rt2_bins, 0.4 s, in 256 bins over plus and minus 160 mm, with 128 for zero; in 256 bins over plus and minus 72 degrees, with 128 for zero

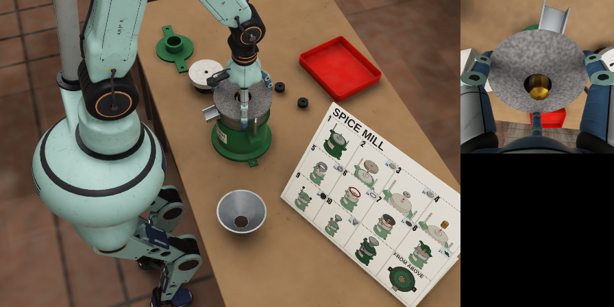R 295 -5 168, 0 0 -100, 31 95 0, 142, tips 0 -78 147, 69 38 146, -70 38 146. Base. Camera -63 -894 1275, 20 54 -82, 94 -34 0

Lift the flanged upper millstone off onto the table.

0 128 128 142 128 128 128 28 128 128 128 128 128 128 128 128 128 128 128 128
